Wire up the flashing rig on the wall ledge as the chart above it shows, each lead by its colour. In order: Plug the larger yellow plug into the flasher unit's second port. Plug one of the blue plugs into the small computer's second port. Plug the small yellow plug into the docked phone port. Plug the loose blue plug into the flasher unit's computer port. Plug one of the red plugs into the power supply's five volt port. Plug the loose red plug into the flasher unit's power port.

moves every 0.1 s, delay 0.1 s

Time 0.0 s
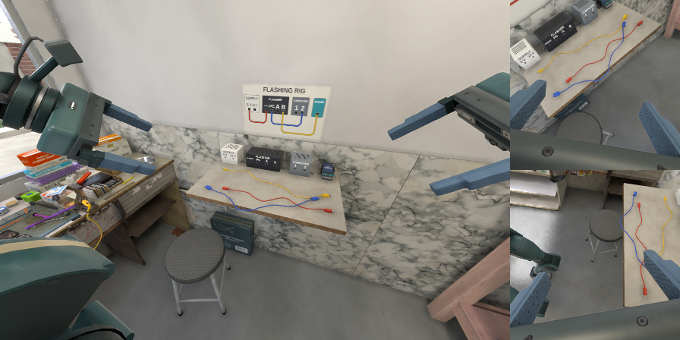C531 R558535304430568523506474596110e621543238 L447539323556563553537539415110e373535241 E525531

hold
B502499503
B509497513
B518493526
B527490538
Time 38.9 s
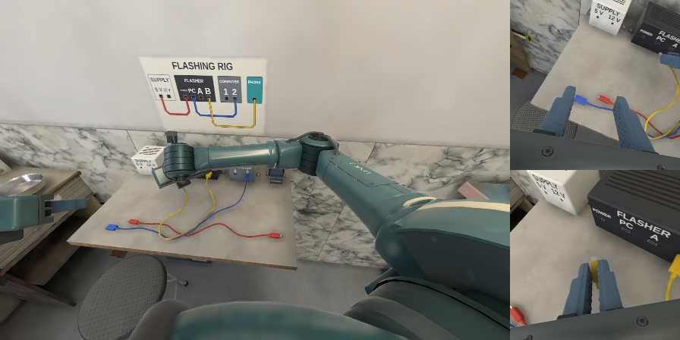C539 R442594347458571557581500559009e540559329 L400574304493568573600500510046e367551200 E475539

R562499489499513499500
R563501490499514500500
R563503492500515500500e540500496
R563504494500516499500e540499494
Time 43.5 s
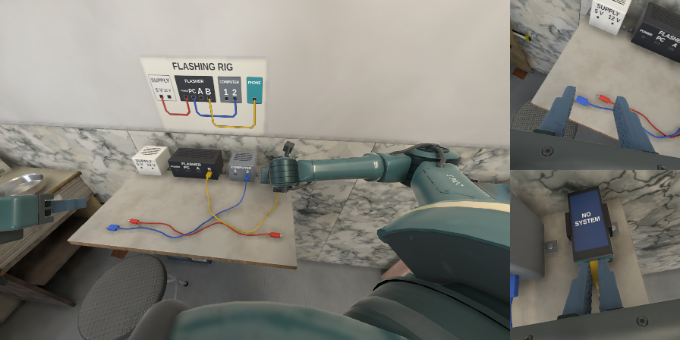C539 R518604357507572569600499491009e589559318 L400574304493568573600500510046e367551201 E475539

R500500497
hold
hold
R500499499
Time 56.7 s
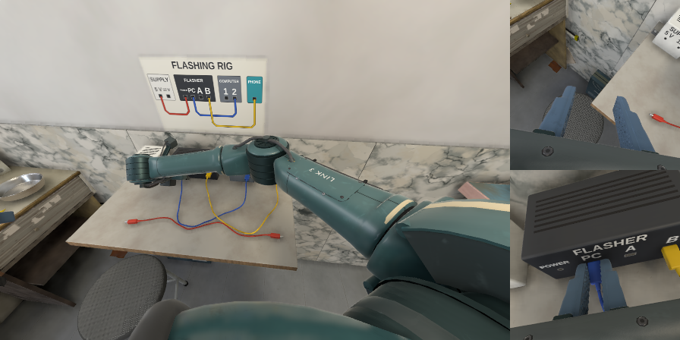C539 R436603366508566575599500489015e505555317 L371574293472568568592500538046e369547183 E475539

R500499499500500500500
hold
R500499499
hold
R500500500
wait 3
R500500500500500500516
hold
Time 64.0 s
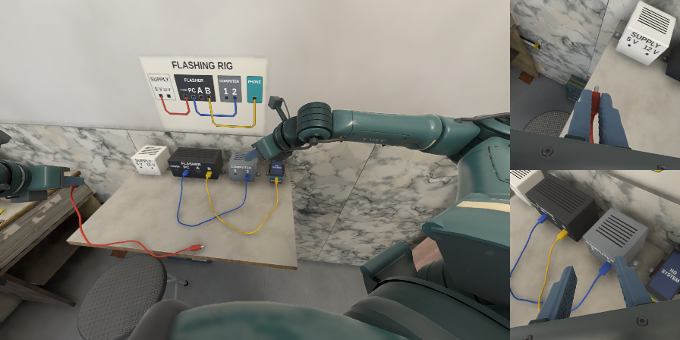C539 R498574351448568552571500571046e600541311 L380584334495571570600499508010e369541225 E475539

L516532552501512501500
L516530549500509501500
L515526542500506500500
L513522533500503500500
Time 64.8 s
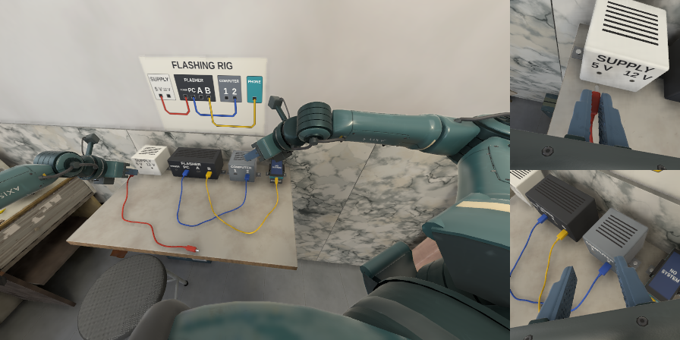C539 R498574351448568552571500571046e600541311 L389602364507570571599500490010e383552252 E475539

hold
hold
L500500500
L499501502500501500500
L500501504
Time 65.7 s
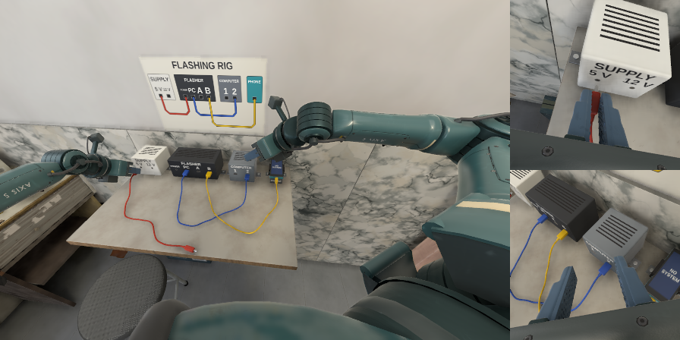C539 R498574351448568552571500571046e600541311 L389603367508570571599500489010e385553254 E475539

L500500504
L501500505
L501500505
L501500505
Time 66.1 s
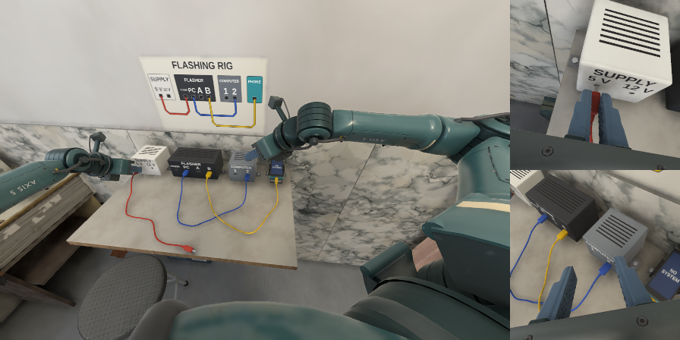C539 R498574351448568552571500571046e600541311 L389603369508571570599500489010e387553256 E475539

L500500506
L501500508
L501500509
L501500511501500500500
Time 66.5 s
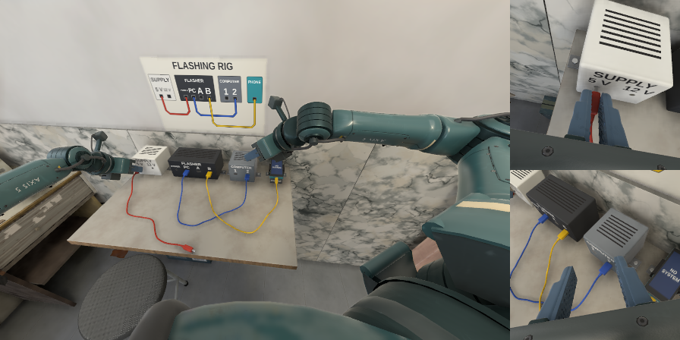C539 R498574351448568552571500571046e600541311 L389603370508572569599499489010e388554258 E475539

L502501513
L502501514
L502502515
L502502515
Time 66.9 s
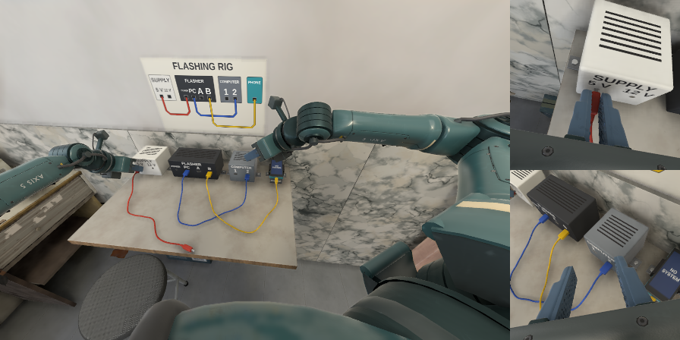C539 R498574351448567552571500571046e600541312 L389603371509573568599499488010e390554260 E475539

L502502515
hold
hold
hold
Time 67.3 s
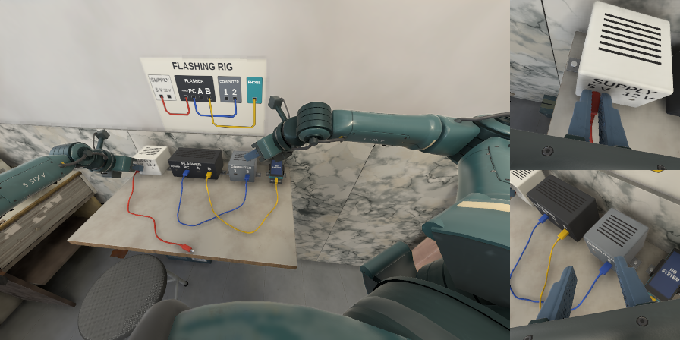C539 R498574351448568552571500571046e600541311 L389603372509573568599499488010e390554260 E475539

L501501505
L500501498
L500501497
L500500497
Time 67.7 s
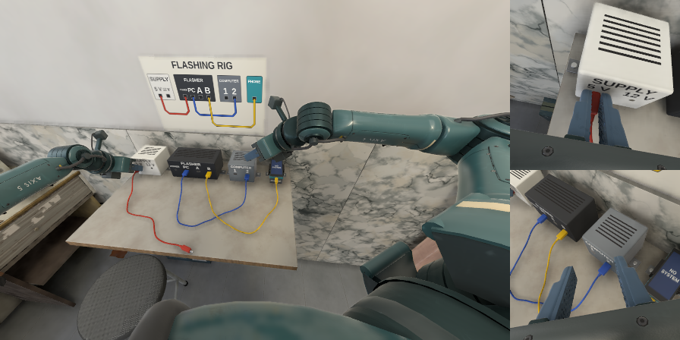C539 R498574351448568552571500571046e600541310 L389602370508570570599500489010e388554257 E475539

hold
hold
L500500499500500500500 B500500500
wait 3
L500500500
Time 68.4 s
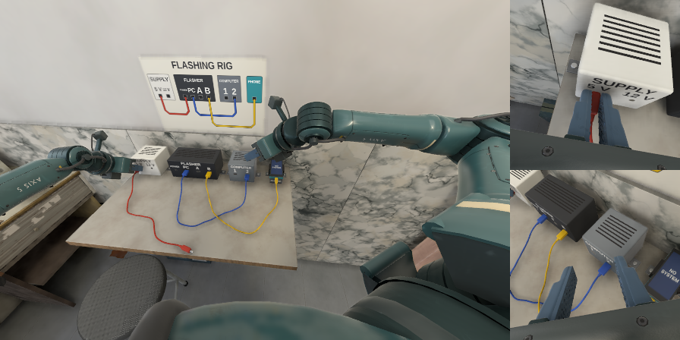C539 R498574351448568552571500571046e600541311 L389603371508570571599500489010e388554257 E475539

hold
hold
hold
L500500500500500500516
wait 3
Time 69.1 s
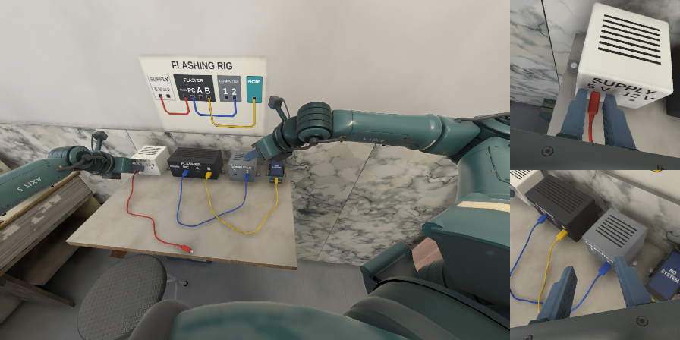C539 R498574351448568552571500571046e600541311 L389603371508570571599500489026e388554257 E475539

L500498498
L501494493
L503488485500502500500
L511483475500510500500
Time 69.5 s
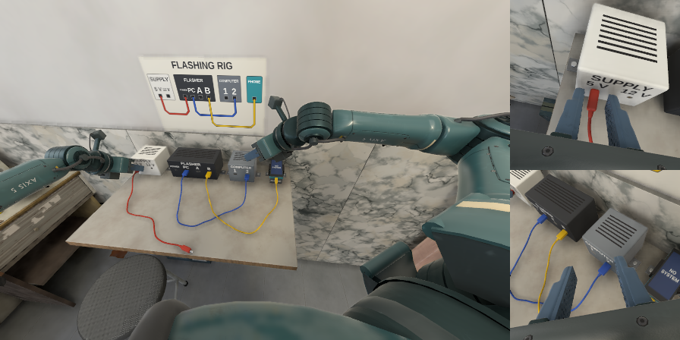C539 R498574351448568552571500571046e600541311 L390600367509570571599500488026e385552254 E475539

L520481467499518500512
L528484462500524500500
L533488459500527500500
L536492458500529500500
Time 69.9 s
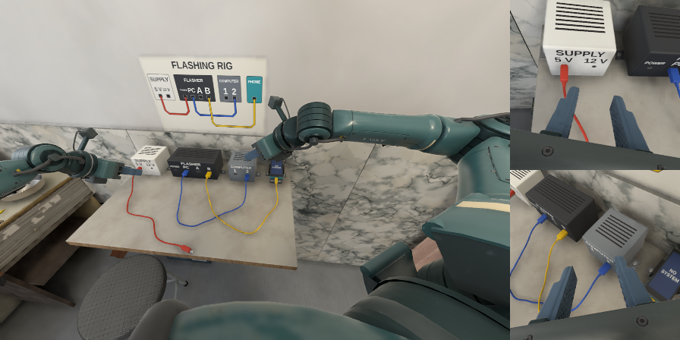C539 R498574351448568552571500571046e600541311 L400593352530571564591500458038e376551242 E475539

L538494459500530499500
L538497459500529499500
L538499460500529499500
L538500460500530500500
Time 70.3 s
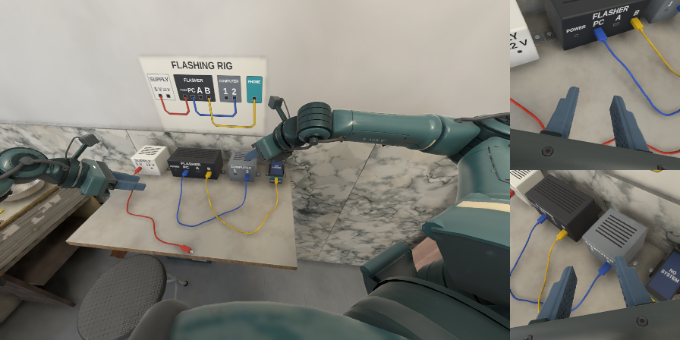C539 R498574351448568552571500571046e600541311 L416592334553571547566500424038e373554235 E475539

L539501460500531500500e500503499
L539502461500530499500e501502502
L539503461499530499500
L538504462499530500500
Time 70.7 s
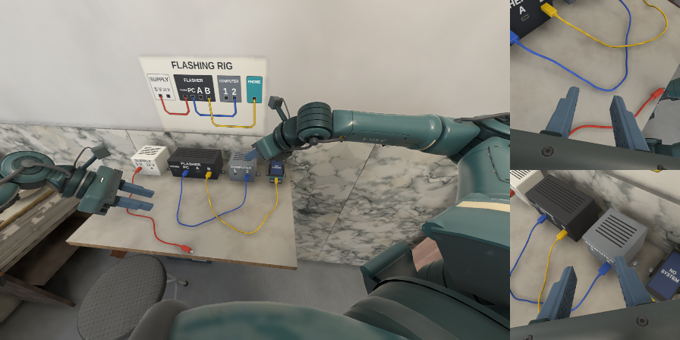C539 R498574351448568552571500571046e600541311 L432592317568571519527500404038e374555235 E475539

L537505463500530500500
L536507464500530500500
L533507467500528500500
L527506475500524499500
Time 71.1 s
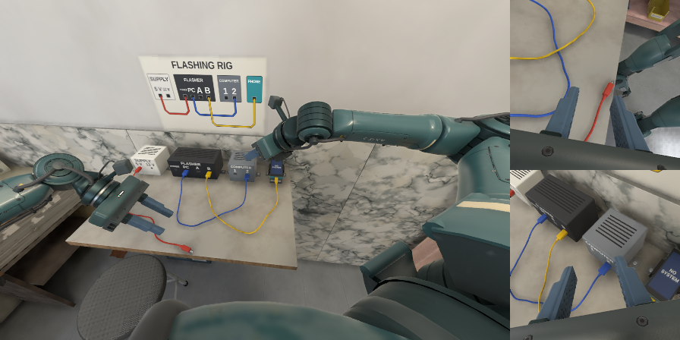C539 R498574351448568552571500571046e600541311 L447595302570571489484500401038e377558241 E475539

L521506481500520499500
L514506488500513500500
L508505493500507500500
hold
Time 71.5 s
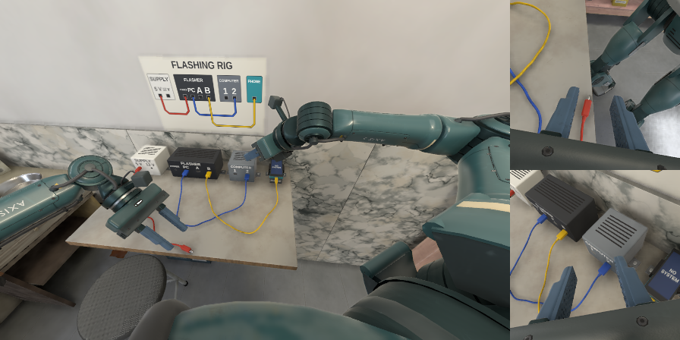C539 R498574351448568552571500571046e600541311 L454597296566571474463500407038e380560245 E475539

L501501499
hold
hold
L500504502500501501486
L501510504
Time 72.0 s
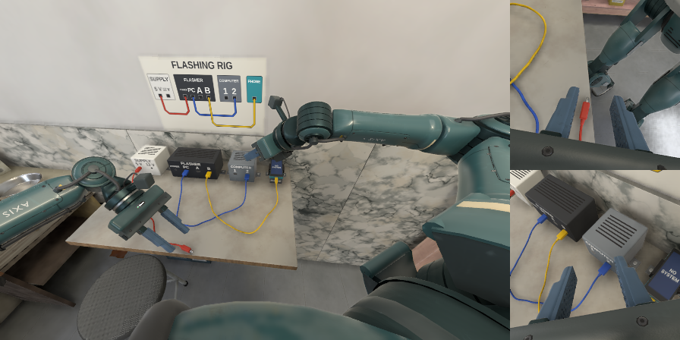C539 R498574351448568552571500571046e600541311 L454598296566571474463500407038e381560246 E475539

L501517504499502500500
L500523503
L500522501
L500517501e502503501
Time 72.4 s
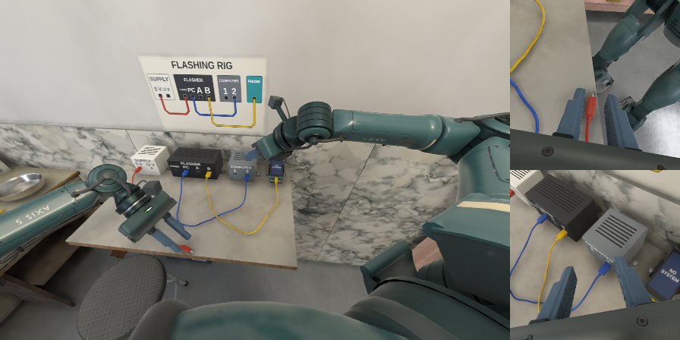C539 R498574351448568552571500571046e600541311 L455606297565570472461499408024e383564247 E475539

L500512500e501501501
L500507500
hold
hold
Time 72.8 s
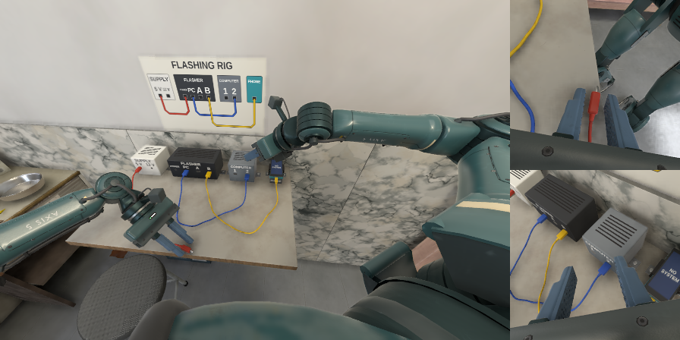C539 R498574351448568552571500571046e600541311 L455610298565570472461499408024e383565247 E475539

L500500500500500501476
hold
hold
hold
hold
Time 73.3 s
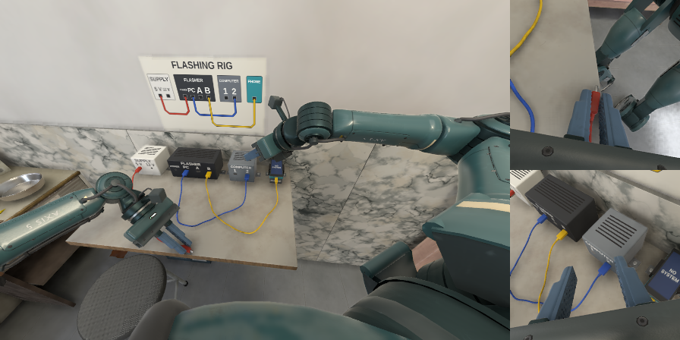C539 R498574351448568552571500571046e600541311 L455610298565571472461499408010e383565248 E475539

hold
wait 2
L499493499
L498484498500499500500
L494471500500493500500
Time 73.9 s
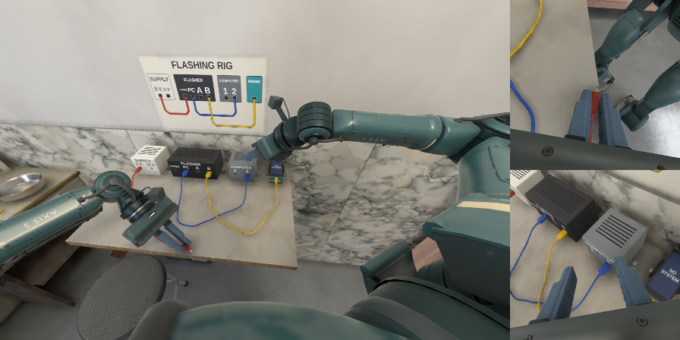C539 R498574351448568552571500571046e600541311 L454607297565571472461499408010e382563247 E475539

L490463504500486500500
L485465512500477500500
L483473519500471499500
L480481524500468499500
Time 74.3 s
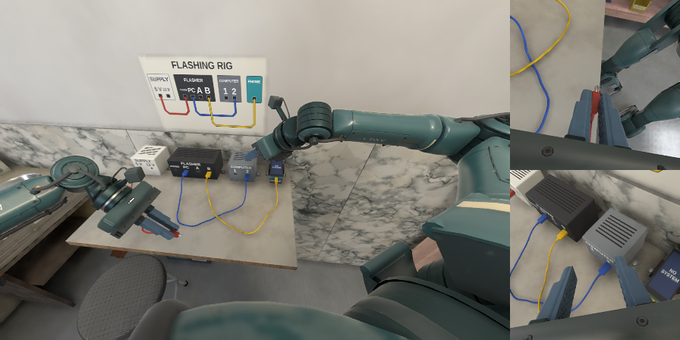C539 R498574351448568552571500571046e600541311 L449593302570571493492499400010e376557239 E475539

L479487528500467500500
L479493530500467501500
L479498532500467501500
L479501533500467500500e496489493
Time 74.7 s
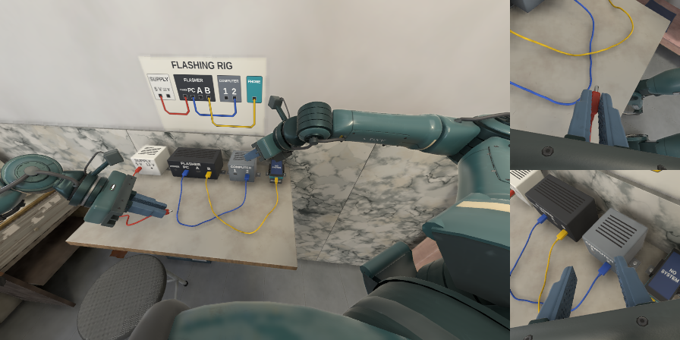C539 R498574351448568552571500571046e600541311 L440590314564571527540499408010e372554232 E475539

L479503535500467500500
L480505536500467501500
L481508538500468501500
L482510540501469500500
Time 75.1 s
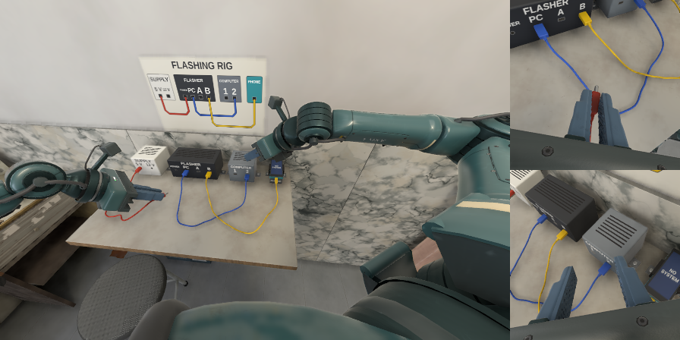C539 R498574351448568552571500571046e600541311 L431592330544572554578500437010e372550234 E475539

L483513541500469500500
L486515543500471500500
L488517543500473501500
L492518538500478501500
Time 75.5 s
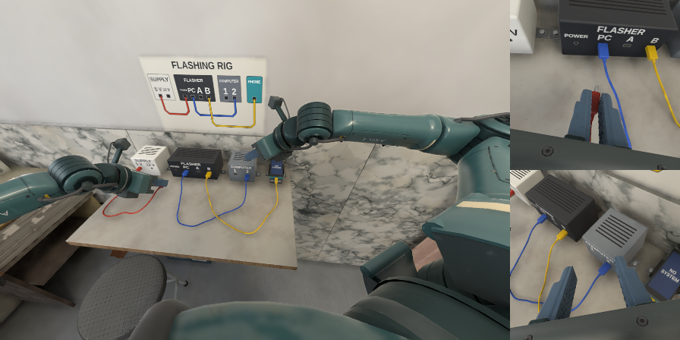C539 R498574351448568552571500571046e600541311 L425597348518571568597500474010e378551245 E475539

L496516533500484501500
L499512524500491500500
L500508514500496500500
L500504506
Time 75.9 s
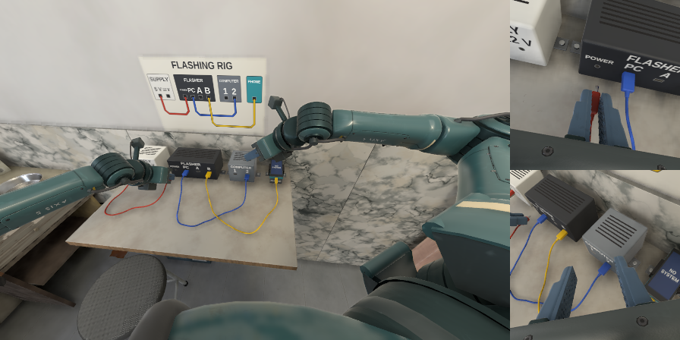C539 R498574351448568552571500571046e600541311 L424602359507571570599500489010e385554254 E475539

hold
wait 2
L500500501
L500499503
L500499505
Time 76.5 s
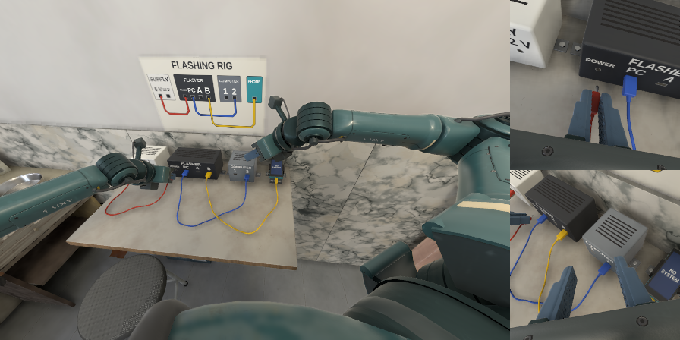C539 R498574351448568552571500571046e600541311 L424603359507571570599500490010e386555255 E475539

L500499506
L500499506
L500499505
L500499505
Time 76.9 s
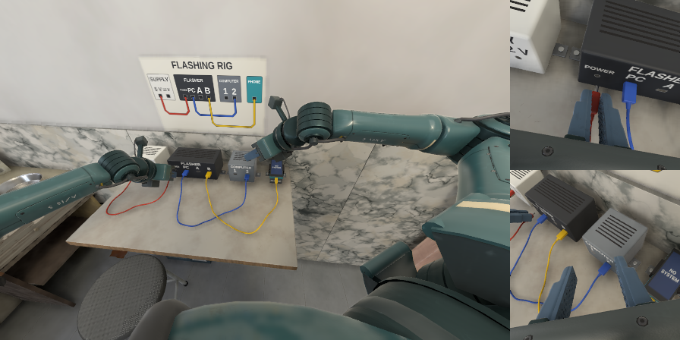C539 R498574351448568552571500571046e600541311 L424602362507571570599500490010e387554256 E475539

L500500505
L500500505
L500500505
L501500505
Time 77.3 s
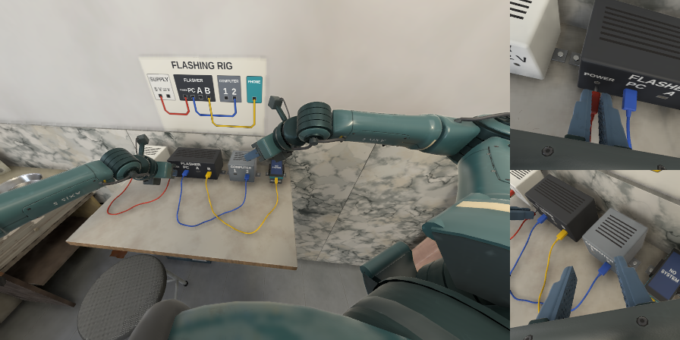C539 R498574351448568552571500571046e600541311 L424602364507571570599500490010e389555258 E475539

L501500505
L501500506
L501500508
L501500509
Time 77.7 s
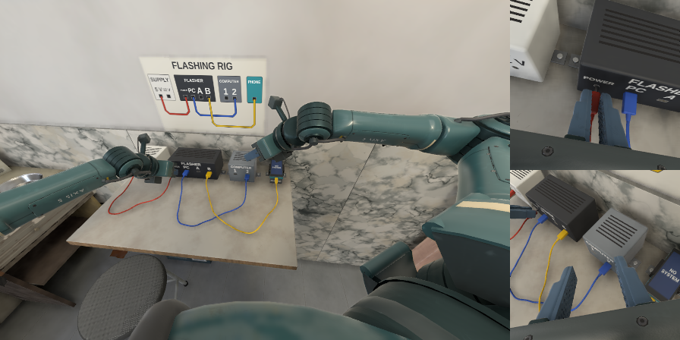C539 R498574351448568552571500571046e600541311 L424602365507572569599500490010e390554259 E475539

L501500511
L501501513
L502501515502501499500
L502502517
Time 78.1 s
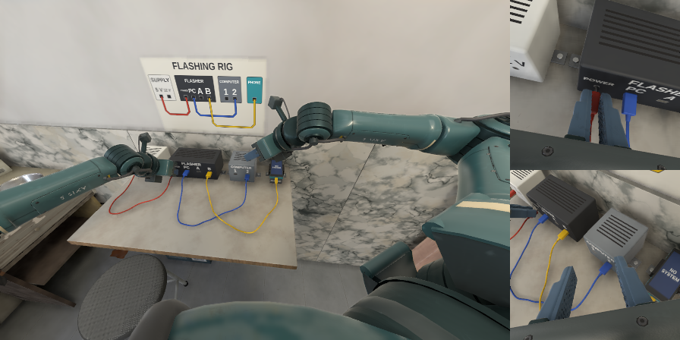C539 R498574351448568552571500571046e600541312 L424602366507573568599500490010e391554261 E475539

L502502519
L500503503500500500500
hold
hold
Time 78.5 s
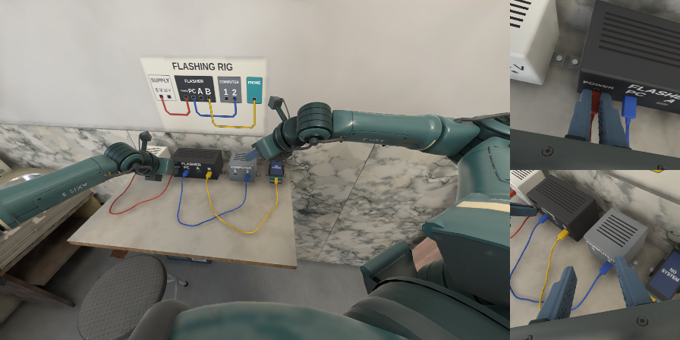C539 R498574351448568552571500571046e600541310 L424602365508574567599500489010e390554259 E475539

hold
hold
hold
L501504502501500500500
